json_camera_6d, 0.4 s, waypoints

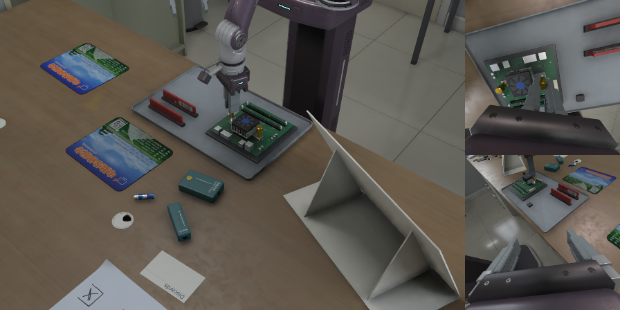R -138 -470 1705, 21 97 -15, -96 18 -21, 94. L -2 -136 1453, 0 72 69, -44 -62 65, 14. Base. Camera 1002, 0 -72 -69
{"right": {"position": [-0.138, -0.470, 1.705], "rotation": [0.178, -0.193, -0.965, -0.961, 0.176, -0.212], "gripper": 0.094}, "left": {"position": [-0.002, -0.136, 1.453], "rotation": [-0.896, 0.307, -0.320, -0.444, -0.622, 0.645], "gripper": 0.014}, "base": [0.000, 0.000, 0.000]}

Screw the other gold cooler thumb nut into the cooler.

{"right": {"position": [-0.137, -0.470, 1.705], "rotation": [0.179, -0.192, -0.965, -0.961, 0.176, -0.213], "gripper": 0.094}, "left": {"position": [-0.002, -0.133, 1.457], "rotation": [-0.897, 0.306, -0.319, -0.442, -0.623, 0.646], "gripper": 0.007}, "base": [0.001, 0.001, -0.001]}
